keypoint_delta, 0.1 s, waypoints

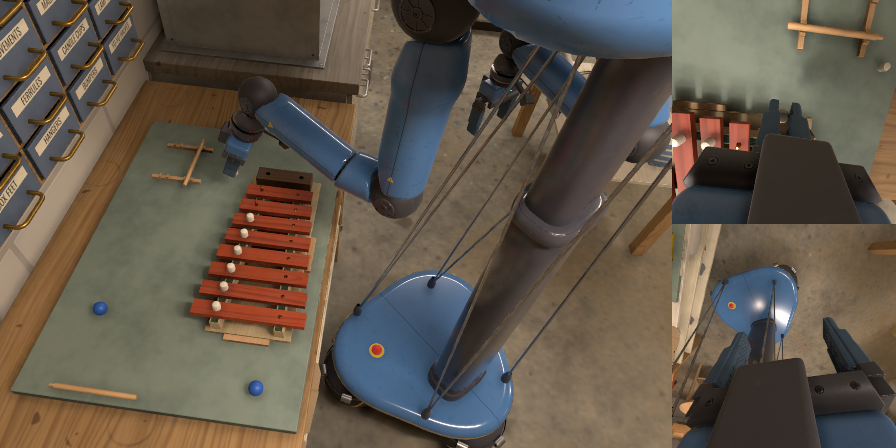R 412 803 962, 0 100 0, 83 0 56, 94. L -198 815 789, -34 94 7, 20 0 98, 15. Base. Camera 930, 3 79 61, 100 -4 0

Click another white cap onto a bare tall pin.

R500500500 L543490448496500480504500509 B500500500
